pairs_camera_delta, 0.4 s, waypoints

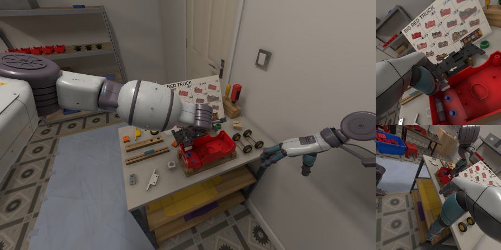R 370 162 578, 0 76 65, -95 -21 24, 119, tips 21 -14 152, 30 130 154, 6 130 154. L 10 68 743, -3 75 66, 40 62 -68, 0, tips 22 -48 153, 34 -66 154, 9 -66 155. Base. Camera 662, 0 -76 -66

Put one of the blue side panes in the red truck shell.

R: position x=+0 y=+0 z=+0 rotation rx=+0.1 ry=+0.0 rz=+0.0 thumb thumb_x=+0 thumb_y=+0 thumb_z=+0 index index_x=+0 index_y=+0 index_z=+0 middle middle_x=+0 middle_y=+0 middle_z=+0 | L: position x=-1 y=+9 z=+9 rotation rx=-0.2 ry=-0.1 rz=+0.1 thumb thumb_x=+2 thumb_y=-16 thumb_z=-5 index index_x=-2 index_y=+8 index_z=-3 middle middle_x=-1 middle_y=+8 middle_z=-4 | base forward=+0 left=+0 turn_left=+0.0
